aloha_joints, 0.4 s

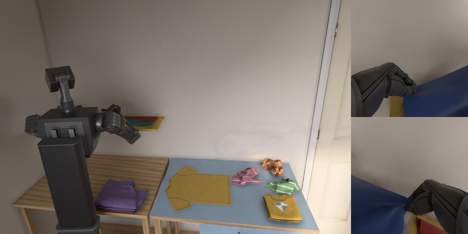R joints 46 14 -37 88 3 -56 55, 701 -55 1226, 52 29 -80, 85 -14 50, 0, tips 9 35 105, 14 42 105, 3 40 106, -11 38 102, -24 40 92. L joints 55 23 -22 52 89 -46 -24, 743 186 1224, 29 -67 -68, -86 14 -50, 0, tips 13 -34 106, 20 -41 105, 6 -40 106, -8 -36 47, -18 -35 43. Torso joints 938. Base. Camera -1212 -596 1906, 93 2 -36, 1 -100 -5
[0.963, 0.404, -0.389, 0.905, 1.549, -0.799, -0.419, 0.00, 0.013, -0.034, 0.106, 0.020, -0.041, 0.105, 0.006, -0.040, 0.106, -0.008, -0.036, 0.047, -0.018, -0.035, 0.043, 0.812, 0.236, -0.653, 1.528, 0.045, -0.974, 0.953, 0.00, 0.009, 0.035, 0.105, 0.014, 0.042, 0.105, 0.003, 0.040, 0.106, -0.011, 0.038, 0.102, -0.024, 0.040, 0.092, 0.938, 0.000, 0.000, 0.000]

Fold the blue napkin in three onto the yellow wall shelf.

[0.916, 0.435, -0.376, 1.011, 1.544, -0.783, -0.388, 0.00, 0.014, -0.053, 0.098, 0.018, -0.034, 0.102, 0.005, -0.032, 0.102, -0.009, -0.036, 0.047, -0.018, -0.034, 0.043, 0.790, 0.244, -0.647, 1.588, 0.014, -0.982, 0.968, 0.00, 0.014, 0.052, 0.097, 0.017, 0.031, 0.100, 0.004, 0.035, 0.102, -0.011, 0.038, 0.102, -0.024, 0.040, 0.092, 0.938, 0.000, 0.000, 0.000]
